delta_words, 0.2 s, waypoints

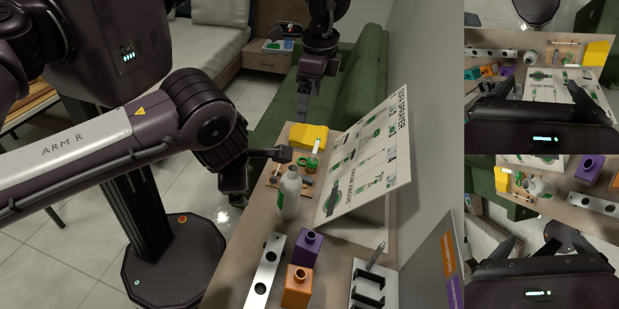R 5 415 396, 16 85 50, 0 51 -86, 110. L 159 335 532, 0 100 0, 44 0 90, 110. Base. Camera 1522, -3 67 74, 100 4 0

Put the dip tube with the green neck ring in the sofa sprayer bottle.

R right 3 down 6 away 3 ccw 2 tipright 1 close 40 L right 4 down 6 away 9 tipnear 1 cw 7 close 40 B500500500
